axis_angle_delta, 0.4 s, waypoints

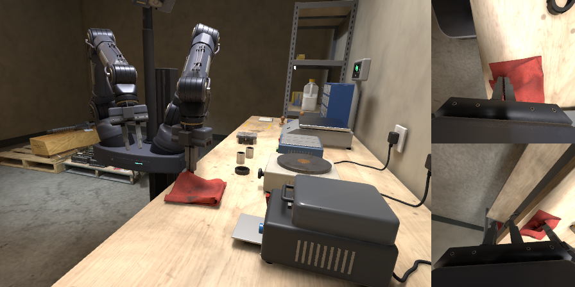R 417 217 103, 24 29 -93, -59 80 10, 25. L 407 406 59, 0 0 -100, 15 99 0, 3. Camera 1036 672 321, -92 -28 -27, -30 95 3

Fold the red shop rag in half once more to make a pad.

right position: -0.3 2.1 -0.1; rotation: -0.75 0.64 -0.16 9.0
left position: 1.0 1.1 0.9; rotation: 0.02 0.00 -1.00 6.8; gripper: 0.5
